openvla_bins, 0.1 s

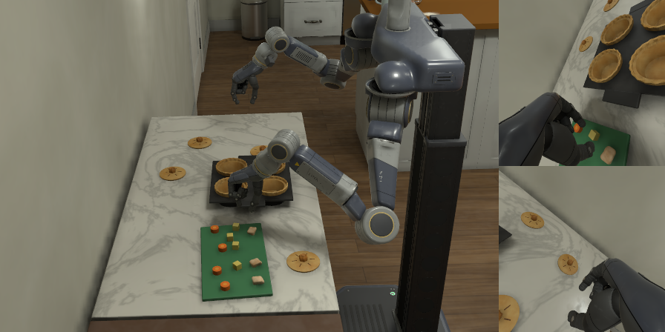R -16 -225 2154, 3 87 50, -100 3 2, 21, tips 15 21 125, 16 72 125, 6 43 74, -10 40 66, -21 39 60. L -11 105 1709, -8 92 37, 79 29 -55, 14, tips 15 -26 125, 15 -67 126, 7 -43 74, -10 -40 66, -21 -39 59. Base. Camera 1021, -3 -87 -49

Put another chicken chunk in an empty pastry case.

128 128 128 128 128 128 56 128 128 128 128 128 128 128 128 128 128 128 128 128 128 128 131 139 113 128 137 134 37 128 128 128 128 128 128 128 128 128 128 128 128 128 128 128 128 128 128
